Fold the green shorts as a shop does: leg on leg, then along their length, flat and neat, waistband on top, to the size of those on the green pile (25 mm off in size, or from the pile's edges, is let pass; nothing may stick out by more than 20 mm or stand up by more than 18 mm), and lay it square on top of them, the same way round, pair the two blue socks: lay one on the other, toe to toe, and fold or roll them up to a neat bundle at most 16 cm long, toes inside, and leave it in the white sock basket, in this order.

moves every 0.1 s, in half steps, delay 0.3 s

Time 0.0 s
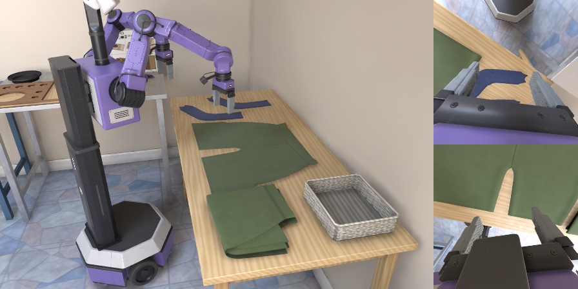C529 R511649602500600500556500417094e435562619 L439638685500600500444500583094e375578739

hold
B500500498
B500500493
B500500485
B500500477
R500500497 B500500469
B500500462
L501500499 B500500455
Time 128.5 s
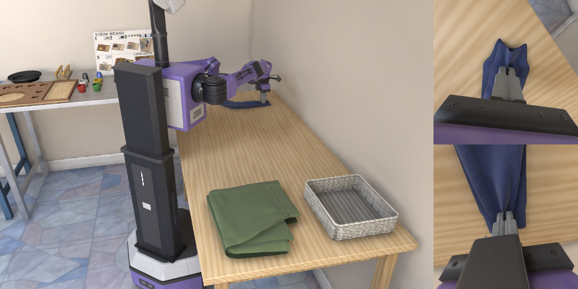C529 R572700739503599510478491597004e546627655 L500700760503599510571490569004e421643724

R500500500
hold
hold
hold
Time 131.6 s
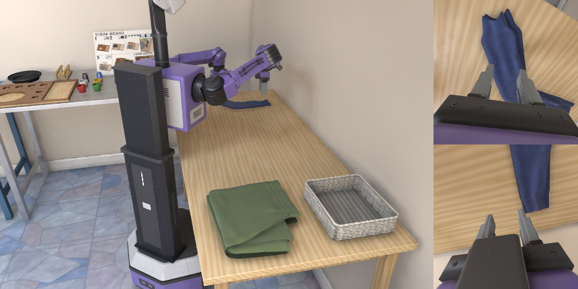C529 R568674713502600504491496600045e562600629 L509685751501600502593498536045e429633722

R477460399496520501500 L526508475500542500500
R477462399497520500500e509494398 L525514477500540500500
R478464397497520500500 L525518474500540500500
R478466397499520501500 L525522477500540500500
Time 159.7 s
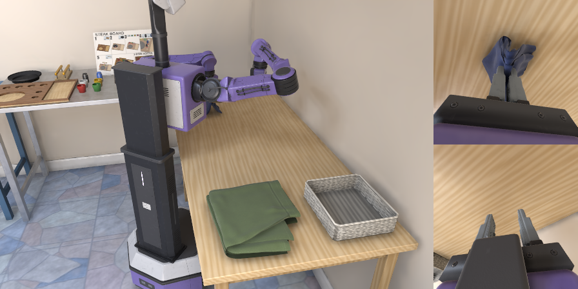C529 R556654656500600500525500597045e570610574 L493679711500600500591500540010e412634728

L507464493
L504478496
hold
hold
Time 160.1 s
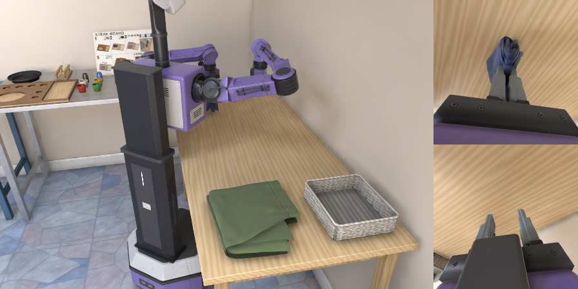C529 R556654656500600500525500597045e570610574 L495671710499600499591501541010e414629728

hold
hold
hold
hold
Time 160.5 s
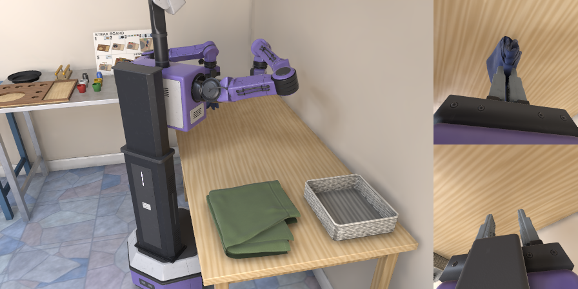C529 R556654656500600500525500597045e570610574 L496668709499600499591501541010e415627728

hold
hold
hold
hold
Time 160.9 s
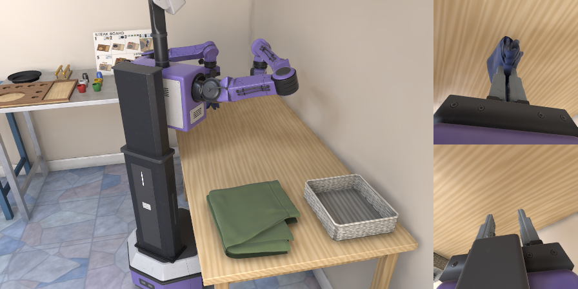C529 R556654656500600500525500597045e570610574 L496668709499600499591501541010e415627728

hold
hold
hold
hold
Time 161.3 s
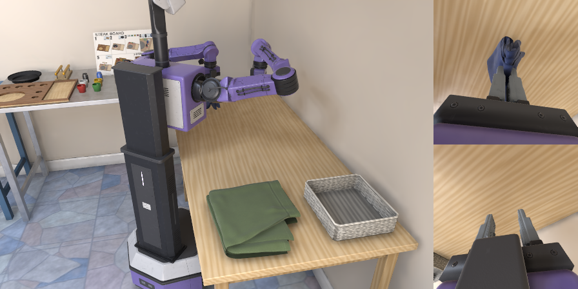C529 R556654656500600500525500597045e570610574 L496668709499600499591501541010e415627728

hold
hold
hold
hold
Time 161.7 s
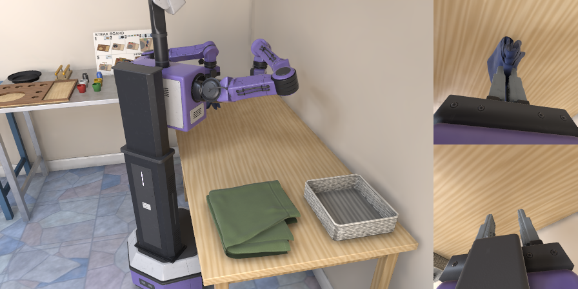C529 R556654656500600500525500597045e570610574 L496668709499600499591501541010e415627728

hold
hold
hold
hold
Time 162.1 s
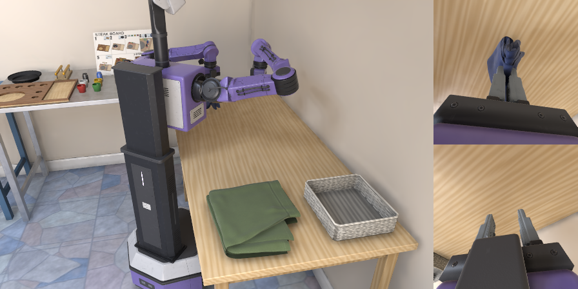C529 R556654656500600500525500597045e570610574 L496668709499600499591501541010e415627728

hold
hold
hold
hold
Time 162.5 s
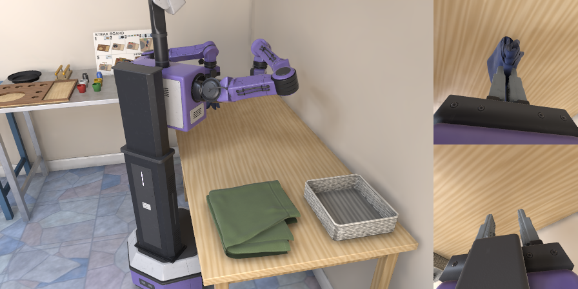C529 R556654656500600500525500597045e570610574 L496668709499600499591501541010e415627728

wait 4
L501494499501508499500
L503486497501516499500
L504476496501528499500
L506470495500536500500
L506466495500542500500
L509466495500544500500
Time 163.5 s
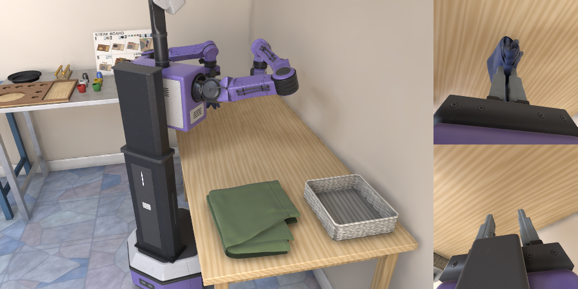C529 R556654656500600500525500597045e570610574 L496667709500600500593500536010e415627728

L509466495500544500500
L509468495500544500500
L506468495500544500500
L506472495500544500500
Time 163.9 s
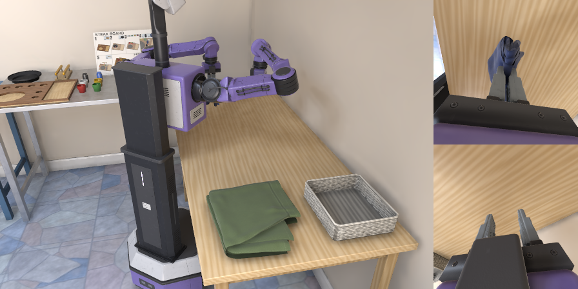C529 R556654656500600500525500597045e570610574 L497661708500600500599500514010e417622727

L506472495500546500500
L506474495500546500500
L506474495501546499500
L506474495501544499500
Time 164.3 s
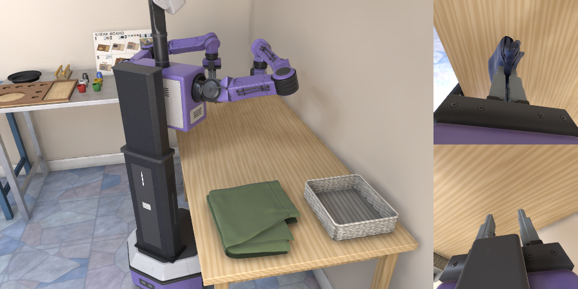C529 R556654656500600500525500597045e570610574 L498656707500600500599500489010e418617726

L507474496500544500500
L507476496500544500500
L507478496500544500500
L506480495500546500500
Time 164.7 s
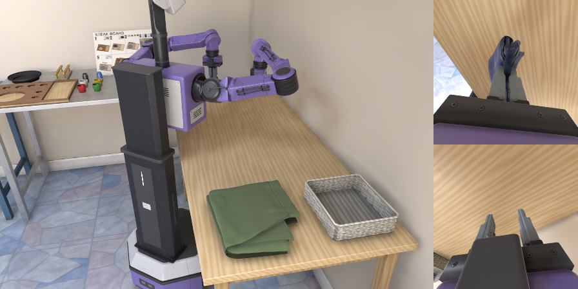C529 R556654656500600500525500597045e570610574 L499652706500600501593500463010e419613725

L504478496500546500500
L504480496500544500500
L504482496500538500500
L504488496500530500500
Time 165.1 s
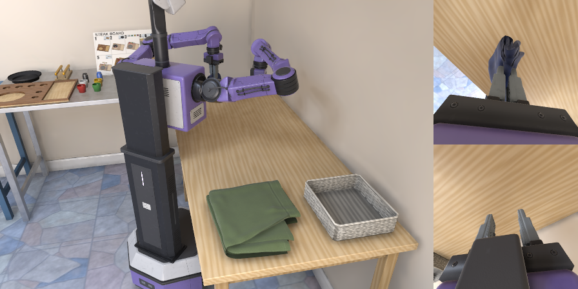C529 R556654656500600500525500597045e570610574 L501648706500600500581500441010e420609724

hold
hold
hold
hold
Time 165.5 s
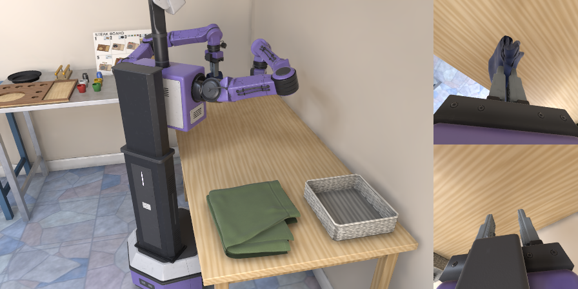C529 R556654656500600500525500597045e570610574 L501646705500600500566500425010e421606723

hold
hold
B499500500
B497500500
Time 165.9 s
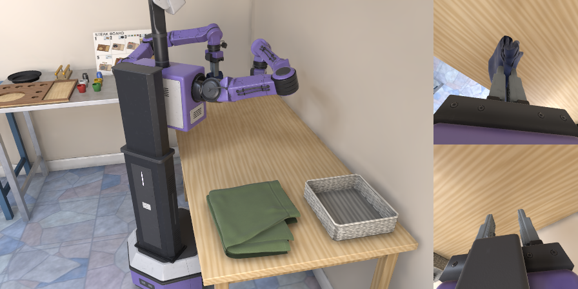C529 R556654656500600500525500597045e570610574 L501645705500600500565500424010e421605723

B495500500
B494500500
B493500500
B492500500
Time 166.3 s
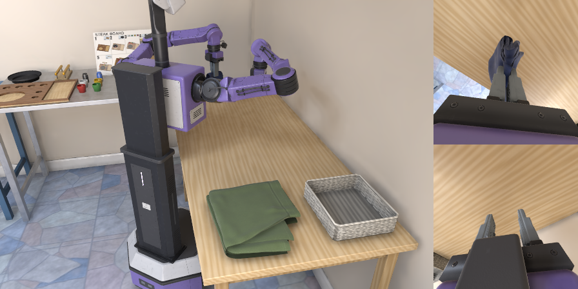C529 R556654656500600500525500597045e569610574 L501646705500600500565500424010e421606722

B491500500
B490500500
B489500500
B489500500
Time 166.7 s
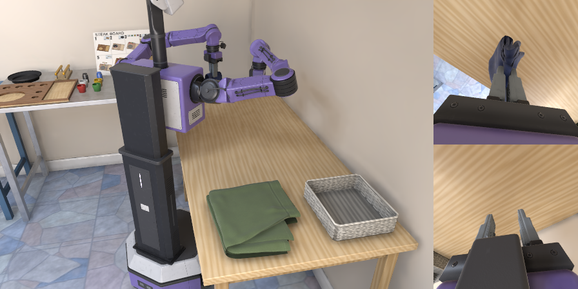C529 R554654653500600500525500597045e568610571 L500646702500600500565500424010e419606720

B489500500
B489500500
B489500500
B490500500
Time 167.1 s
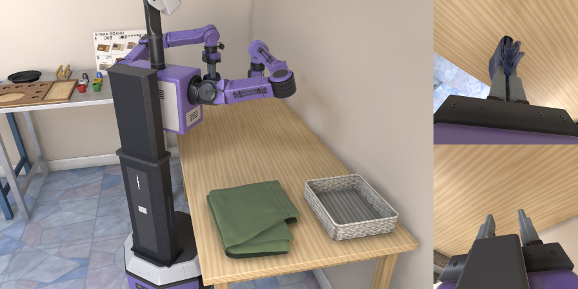C529 R552654649500600500525500597045e566610568 L498645698500600500565500424010e417606716

B490500500
B491500500
B492500500
B494500500
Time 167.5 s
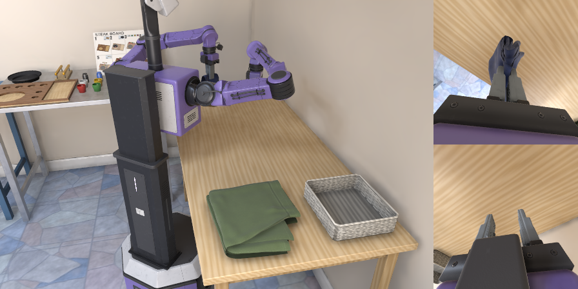C529 R550654645500600500525500597045e564610564 L495645694500600500565500424010e415606712

B495500500
hold
B498500500
hold
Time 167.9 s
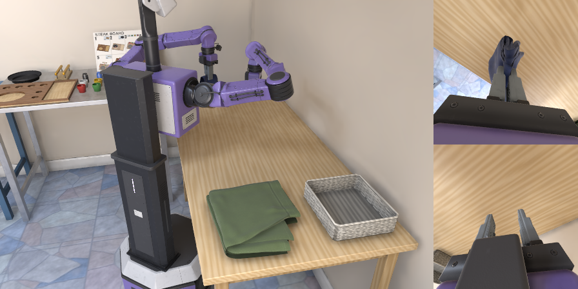C529 R548654643500600500525500597045e562610561 L494645692500600500565500424010e413606710

B498500500
B497500500
B496500500
L499498499500502500500 B494500500
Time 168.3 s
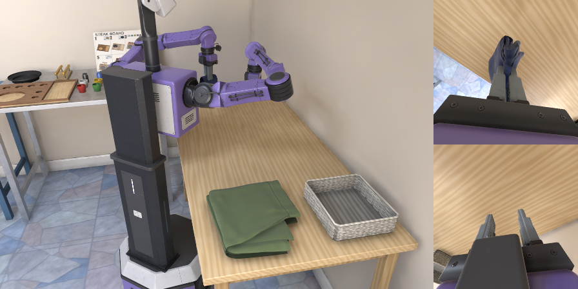C529 R548654642500600500525500597045e562610560 L494645691500600500565500424010e413606709

B493500500
B491500500
B491500500
B490500500
